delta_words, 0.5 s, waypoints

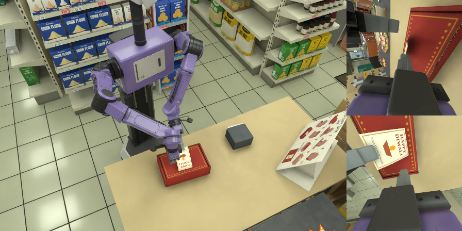R -21 1217 714, 0 100 0, 28 0 -96, 0. L 26 1224 793, 24 57 -78, -17 82 55, 0. Base. Camera 2181, -1 77 64, 100 1 0

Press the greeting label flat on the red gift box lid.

R right 70 down 48 away 5 ccw 1 L left 4 down 48 away 18 ccw 1 close 1 B500500500
